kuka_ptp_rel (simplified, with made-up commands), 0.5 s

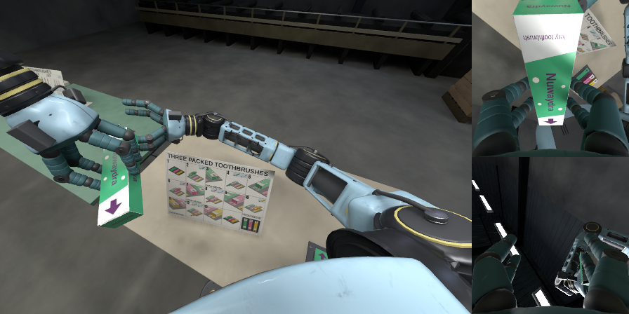R joints 53 18 -56 79 -26 43 -20, 518 119 1307, -1 96 28, -96 8 -28, 101, tips 18 -58 131, 19 59 131, -19 58 132, -19 -58 131. L joints 106 49 -74 112 -54 101 -19, 354 119 1331, -17 -26 -95, 0 -97 26, 46, tips 19 30 131, 19 -32 131, -19 -31 131, -19 31 131. Torso joints 871. Base. Head -20 50. Camera 127 -25 1566, 60 -22 -77, -34 -94 0

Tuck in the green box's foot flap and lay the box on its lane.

R: PTP_REL {A1 -1.11, A2 0.61, A3 3.82, A4 4.26, A5 -5.95, A6 -1.46, A7 -13.74}
R: GRIP(101.4)
R: SET_middle({middle_x 0.0, middle_y 0.9, middle_z -1.1})
L: GRIP(30.7)
